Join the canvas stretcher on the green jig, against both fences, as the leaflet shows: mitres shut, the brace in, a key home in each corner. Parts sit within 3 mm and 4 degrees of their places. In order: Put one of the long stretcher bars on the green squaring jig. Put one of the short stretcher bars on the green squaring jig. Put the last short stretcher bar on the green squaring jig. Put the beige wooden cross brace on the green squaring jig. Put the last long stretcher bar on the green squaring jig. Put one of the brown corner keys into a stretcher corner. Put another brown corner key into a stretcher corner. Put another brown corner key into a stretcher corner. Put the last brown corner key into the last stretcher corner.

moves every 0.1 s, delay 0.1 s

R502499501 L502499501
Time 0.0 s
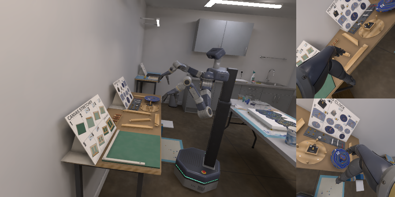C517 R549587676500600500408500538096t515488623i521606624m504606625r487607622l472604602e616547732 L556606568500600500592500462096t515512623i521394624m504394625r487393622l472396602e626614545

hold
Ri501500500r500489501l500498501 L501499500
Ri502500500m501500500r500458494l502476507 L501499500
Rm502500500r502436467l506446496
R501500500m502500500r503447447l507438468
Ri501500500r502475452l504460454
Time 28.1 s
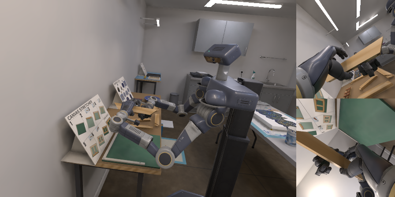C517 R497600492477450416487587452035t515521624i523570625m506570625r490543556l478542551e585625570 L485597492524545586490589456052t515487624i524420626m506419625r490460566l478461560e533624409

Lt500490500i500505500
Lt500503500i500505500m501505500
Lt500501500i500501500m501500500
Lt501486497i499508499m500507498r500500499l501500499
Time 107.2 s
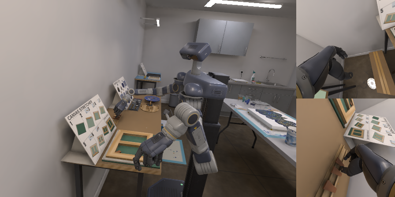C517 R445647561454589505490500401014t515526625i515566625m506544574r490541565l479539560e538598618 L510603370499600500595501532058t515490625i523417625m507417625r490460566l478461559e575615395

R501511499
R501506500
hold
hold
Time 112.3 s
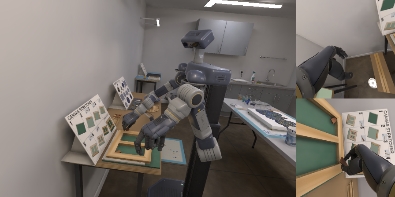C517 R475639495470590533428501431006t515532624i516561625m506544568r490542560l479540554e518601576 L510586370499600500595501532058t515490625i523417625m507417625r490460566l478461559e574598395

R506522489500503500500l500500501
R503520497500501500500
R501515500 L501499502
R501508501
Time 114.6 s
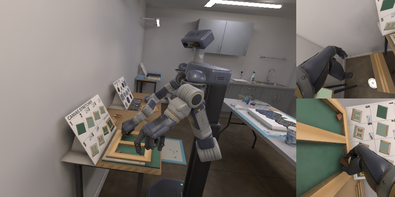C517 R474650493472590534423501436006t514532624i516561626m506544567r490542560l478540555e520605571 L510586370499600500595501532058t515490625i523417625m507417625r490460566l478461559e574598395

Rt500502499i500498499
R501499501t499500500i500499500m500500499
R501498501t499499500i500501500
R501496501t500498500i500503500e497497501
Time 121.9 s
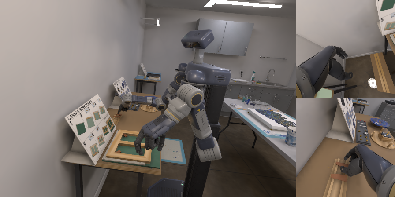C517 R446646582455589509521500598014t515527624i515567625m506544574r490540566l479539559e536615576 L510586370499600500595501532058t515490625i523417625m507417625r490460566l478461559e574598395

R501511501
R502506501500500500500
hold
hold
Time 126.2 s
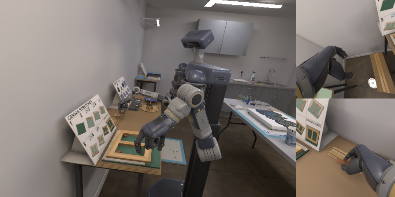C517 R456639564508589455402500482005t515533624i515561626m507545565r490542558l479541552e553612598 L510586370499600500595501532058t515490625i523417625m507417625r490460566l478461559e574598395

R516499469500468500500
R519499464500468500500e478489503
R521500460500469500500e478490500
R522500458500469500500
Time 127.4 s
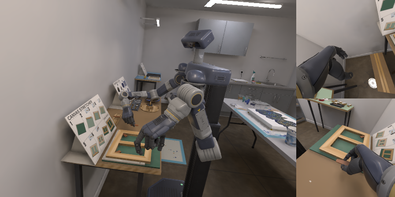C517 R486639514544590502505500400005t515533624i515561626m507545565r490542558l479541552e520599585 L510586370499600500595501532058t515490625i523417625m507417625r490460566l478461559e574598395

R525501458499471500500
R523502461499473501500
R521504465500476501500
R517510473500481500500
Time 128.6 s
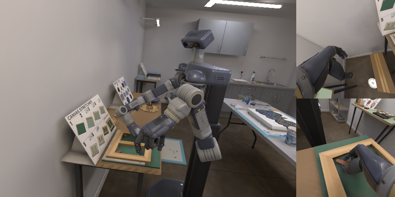C517 R502650488534590529565499424005t515533624i515561626m507545565r490542558l479541552e509594553 L510586370499600500595501532058t515490625i523417625m507417625r490460566l478461559e574598395

hold
R502500502
R503500503500501500500
R505500505
R505499505
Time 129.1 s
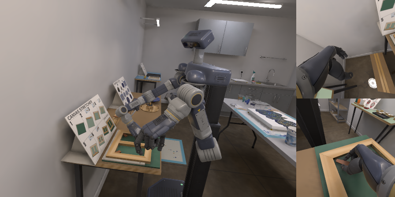C517 R503650489534590528565499424005t515533624i515561626m507545565r490542558l479541552e509594554 L510586370499600500595501532058t515490625i523417625m507417625r490460566l478461559e574598395

R505499505
R505500504
R504501503
R504501502
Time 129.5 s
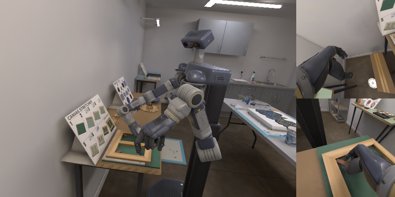C517 R505650490534590528565500424005t515533624i515561626m507545565r490542558l479541552e510595556 L510586370499600500595501532058t515490625i523417625m507417625r490460566l478461559e574598395

R503500502
R503500502
R502500502
hold
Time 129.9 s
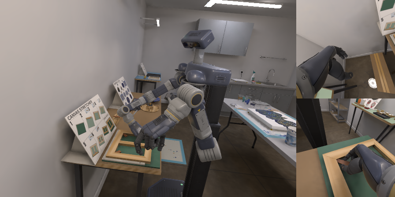C517 R505650491534590528565500424005t515533624i515561626m507545565r490542558l479541552e510596557 L510586370499600500595501532058t515490625i523417625m507417625r490460566l478461559e574598395

hold
Rt501506498i501492497
hold
hold
hold
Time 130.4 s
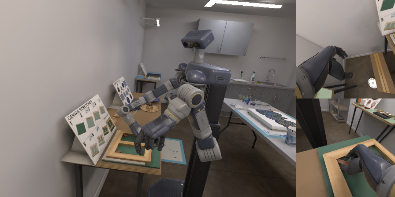C517 R505650491534590528565500424005t515533624i516561625m507545565r490542558l479541552e510596557 L510586370499600500595501532058t515490625i523417625m507417625r490460566l478461559e574598395

Rt501505499i501494499
R501499501t500502500i500498500
R501498501t500499500i500501500
R501497501t500498500i500502500
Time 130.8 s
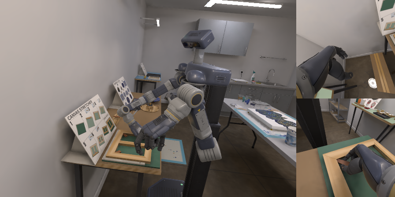C517 R505650491534590528565500424006t515532624i515561626m507545565r490542558l479541552e510596557 L510586370499600500595501532058t515490625i523417625m507417625r490460566l478461559e574598395

R501494501
R501491500
R497488497500498501500
R491488495501494501500t500499500i500501500m500500502r500498503l500499502
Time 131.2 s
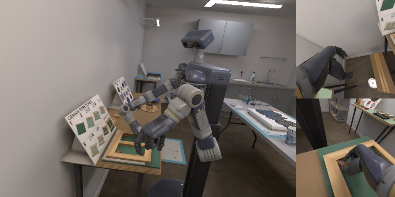C517 R505647491534590528565500424009t515531624i516563626m507545565r490542558l479541552e510596558 L510586370499600500595501532058t515490625i523417625m507417625r490460566l478461559e574598395

R488493494502488502500m500499506r500497504
R487497494502483503500m500500505r500499506l500499505
R488499495502481504500t500499500m499501504
R488500496502481504500m499500502r500501503l501499504
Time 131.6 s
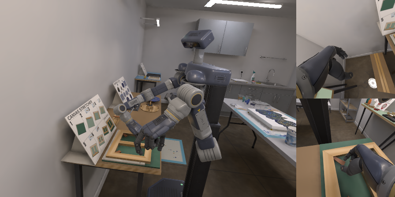C517 R499645488524590536579504438010t515530624i516564626m507544570r490540563l478540556e506589547 L510586370499600500595501532058t515490625i523417625m507417625r490460566l478461559e574598395

R490505497502485503500m500500502r500500502
R493510498501489502500m500500502r500500502
R497511500m500500502l500500501
R500510501500498501500
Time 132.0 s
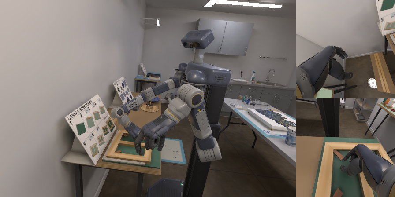C517 R495648486513590542589508455010t515529624i516564626m506545572r490540565l479539559e507583533 L510586370499600500595501532058t515490625i523417625m507417625r490460566l478461559e574598395

R502507502
R503502502m500499501
R504500503i499501500
R504499504m500499501
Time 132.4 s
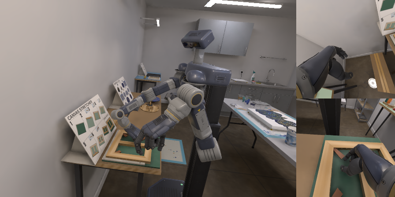C517 R495650487512590542590508456009t515529624i516563625m506544573r490540566l479539559e508583531 L510586370499600500595501532058t515490625i523417625m507417625r490460566l478461559e574598395

R504498504i499502500m500500501
R504497503i499502500
R504497503i500501500
R505497503
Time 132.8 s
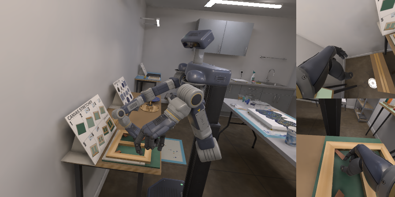C517 R496649488512590542589508456010t515529624i515565625m506544574r490540566l479539559e507584534 L510586370499600500595501532058t515490625i523417625m507417625r490460566l478461559e574598395

R505498504
R505499504
R506499505
R505499505e498499507
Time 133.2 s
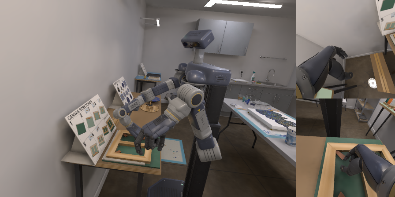C517 R498649489512590542589508456010t515529624i515565625m506544574r490540566l479539559e507586537 L510586370499600500595501532058t515490625i523417625m507417625r490460566l478461559e574598395

R504499503
hold
R502499501
hold
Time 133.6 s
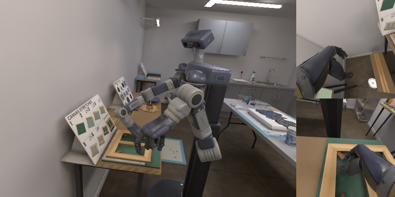C517 R498649490512590542589508456010t515529624i515565625m506544574r490540566l479539559e506586539 L510586370499600500595501532058t515490625i523417625m507417625r490460566l478461559e574598395

R500496500
R498492499
R496486497
R495481495
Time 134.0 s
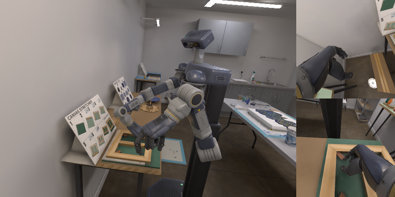C517 R498646489512590542589508456010t515529624i515565625m506544574r490540566l479539559e506585539 L510586370499600500595501532058t515490625i523417625m507417625r490460566l478461559e574598395

R497483497
R499489500
R501495501
R501497501
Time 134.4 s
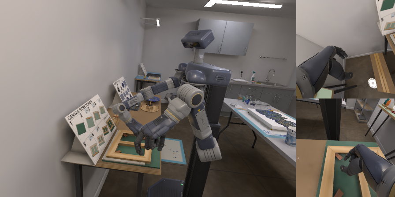C517 R496641488512590542589508456010t515529624i515565625m506544574r490540566l479539559e505582538 L510586370499600500595501532058t515490625i523417625m507417625r490460566l478461559e574598395

hold
hold
hold
R497495509500507500500t500497500i500502500
R491492518500515500500
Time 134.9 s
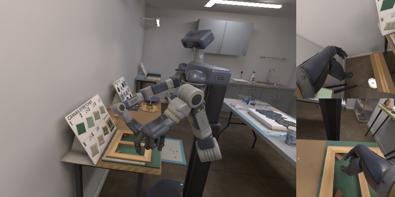C517 R496640488512590542589508456010t515529624i515565625m506544574r490540566l479539559e505582538 L510586370499600500595501532058t515490625i523417625m507417625r490460566l478461559e574598395

R485493528500522500500
R481496535500528499500
R479498539500532499500e504509550
R479499540499533499500e508509550
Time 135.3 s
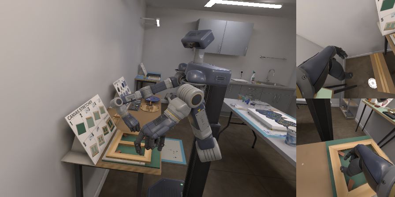C517 R490638498525590536572508431014t515526624i515566625m506544574r490540566l479539559e504585554 L510586370499600500595501532058t515490625i523417625m507417625r490460566l478461559e574598395

R479500540499533500500e513510547
R479500540500533500500e517510543
R479499540500532500500e519510539
R479499540499532500500e522510536
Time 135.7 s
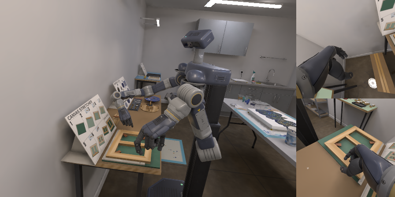C517 R480638514540590519529507405014t515526624i515566625m506544574r490540566l479539559e509589575 L510586370499600500595501532058t515490625i523417625m507417625r490460566l478461559e575598395

R479500541499533500500e524510533
R480500541499533500500e525510529
R480499541499533500500e525510525
R481500540500533500500e526509522
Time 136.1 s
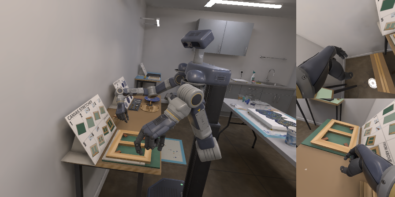C517 R469638530544589496480506402014t515526624i515566625m506544574r490540566l479539559e519594591 L510586370499600500595501532058t515490625i523417625m507417625r490460566l478461559e574598395

R482500538500533500500e526510519
R483500536499532500500e527511515
R485499533499532501500e527512511
R487499530500533501500e528512508
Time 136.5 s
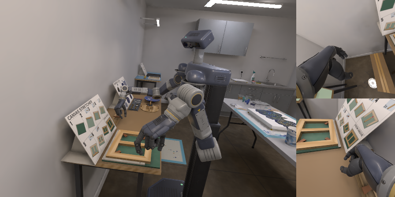C517 R460638546537589474435505424014t515526624i515566625m506544574r490540566l479539559e530599600 L510586370499600500595501532058t515490625i523417625m507417625r490460566l478461559e574598395

R490500526500533501500e528513505
R492500522500533500500
R493500518500533500500
R494500515500533501500
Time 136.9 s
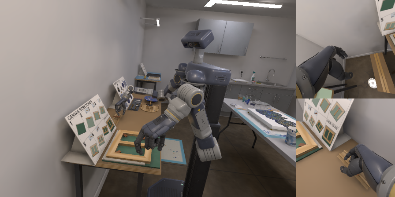C517 R454638556520589459407505464014t515526624i515566625m506544574r490540566l479539559e542604602 L510586370499600500595501532058t515490625i523417625m507417625r490460566l478461559e574598395

R497500512500533501500
R499499509500533501500
R499499507500533501500
R499500507500533501500
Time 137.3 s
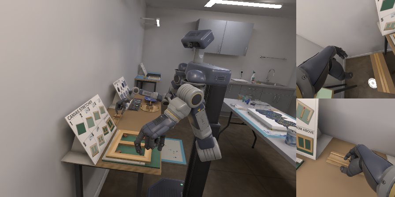C517 R450638562497589455401503514014t515526624i515566625m506544574r490540566l479539559e552612598 L510586370499600500595501532058t515490625i523417625m507417625r490460566l478461559e574598395

R499500506500533500500e504513479
R499500505500533500500e499510481
R499501505500533501500e494507482
R499501505500533500500
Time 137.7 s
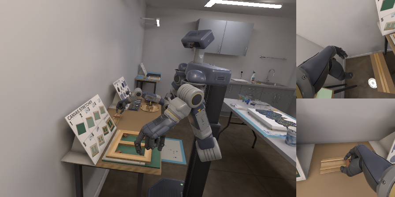C517 R449637564474589462419502559014t515526624i515566625m506544574r490540566l479539559e555618588 L510586370499600500595501532058t515490625i523417625m507417625r490460566l478461559e574598395

R499500505501533500500
R499501505501534500500
R498502505501533500500
R497502504501532500500e466490494
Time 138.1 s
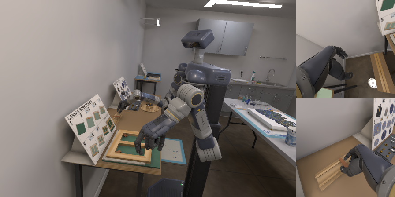C517 R447637567458588479458502591014t515526624i515566625m506544574r490540566l479539559e549619582 L510586370499600500595501532058t515490625i523417625m507417625r490460566l478461559e574598395

R498506504501530500500e467489493
R498510504500526500500e473490491
R499513503500517500500
R500513502500510500500
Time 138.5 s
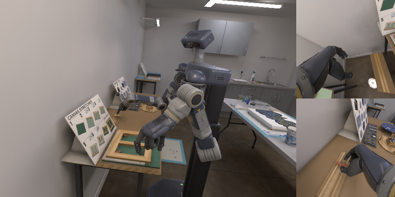C517 R445640570453588500501501600014t515526624i515566625m506544574r490540566l479539559e536615578 L510586370499600500595501532058t515490625i523417625m507417625r490460566l478461559e574598395

R501509501
R501503501500501500500
hold
R501500501
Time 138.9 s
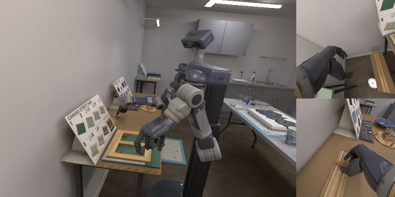C517 R445644570453588504510500600014t515526624i515566625m506544574r490540566l479539559e534614576 L510586370499600500595501532058t515490625i523417625m507417625r490460566l478461559e574598395

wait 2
R501508502500496500500
R501515503500493500500
R501516503500495500500
R501512502500498500500
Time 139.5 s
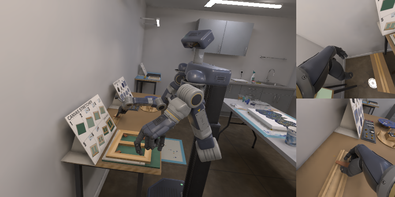C517 R445648570453588502504500600014t515526624i515566625m506544574r490540566l479539559e537615577 L510586370499600500595501532058t515490625i523417625m507417625r490460566l478461559e574598395

R501506501
hold
hold
hold
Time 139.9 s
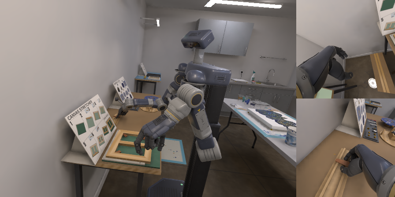C517 R445651571453588501503500600014t515526624i515566625m506544574r490540566l479539559e538616577 L510586370499600500595501532058t515490625i523417625m507417625r490460566l478461559e574598395

Rt500505500i500495500
hold
Rt500505500
Rt500504500i500495500
Rt500504500i501495500
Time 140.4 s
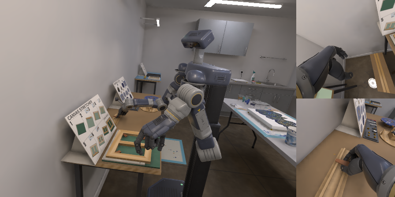C517 R445651571453588501503500600007t515531624i515562626m506544574r490540566l479539559e538616577 L510586370499600500595501532058t515490625i523417625m507417625r490460566l478461559e574598395

Rt500502499i500497499
Rt500506498i501493497m500500497r500500498l500501498
Rr500500497l501500497
Rt500508498i501493498m500500497
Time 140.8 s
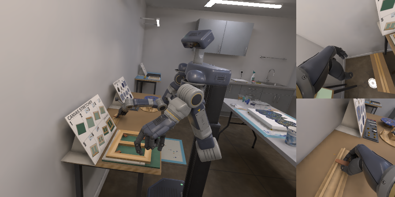C517 R445651571453588501503500600006t515531624i516560625m506544573r490540565l478539558e538616577 L510586370499600500595501532058t515490625i523417625m507417625r490460566l478461559e574598395

Rt501508498m500500497r500500497l501501497
Rm500500497r500500497l500500498
Rm500500497l500500498
Rm500500497r500500497l500500498
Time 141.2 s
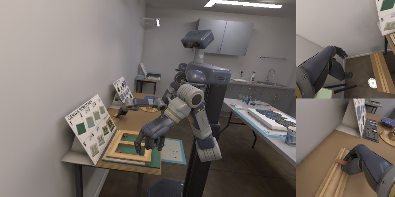C517 R445651571453588501503500600006t515532624i516560625m506544570r490540561l479540555e538616577 L510586370499600500595501532058t515490625i523417625m507417625r490460566l478461559e574598395

R501493500500498500500
R502480498500495500500m500500497r500501498l500501498
R504473495500488500500
R506475491500478500500e517504510
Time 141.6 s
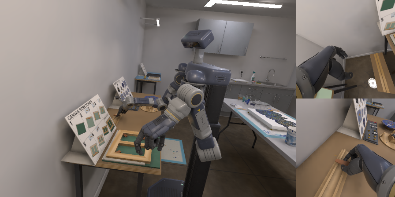C517 R445645570454589498497500600006t515532624i516560625m506544566r490541559l479540553e538616577 L510586370499600500595501532058t515490625i523417625m507417625r490460566l478461559e574598395

R507483487500471500500m500500498r500501499l500501499e524507510
R508491486500468500500e528508506
R508497484500468500500e529508503
R508499481500467500500
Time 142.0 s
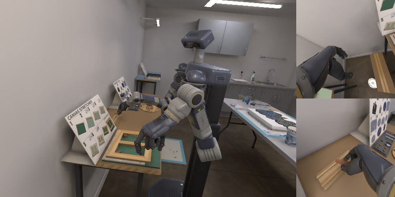C517 R448639563459589479455500589006t515532624i516560625m507544564r490542558l478541552e548619581 L510586370499600500595501532058t515490625i523417625m507417625r490460566l478461559e574598395

R510499475500467500500
R513499470500467500500
R516500463501467500500e512501503
R519500454501467500500e506499506
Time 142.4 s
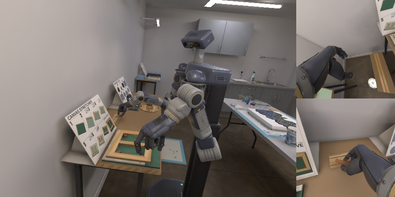C517 R454639551474589463418500557006t515532624i516560625m507544564r490542558l478541552e558621581 L510586370499600500595501532058t515490625i523417625m507417625r490460566l478461559e574598395

R521499448500469500500e501498505
R522499444500472500500
R523500442500476499500
R524500441500479499500
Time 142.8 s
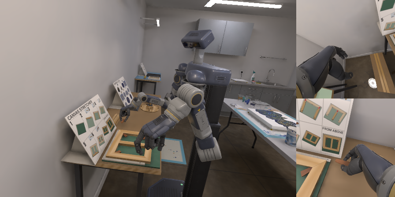C517 R464639527492590456401500516006t515532624i516560625m507544564r490542558l478541552e559621583 L510586370499600500595501532058t515490625i523417625m507417625r490460566l478461559e574598395

R524499442500480500500e484496500
R524499442500481500500e479495501
R524500442500481500500e474494498
R524500442500481500500e470493494
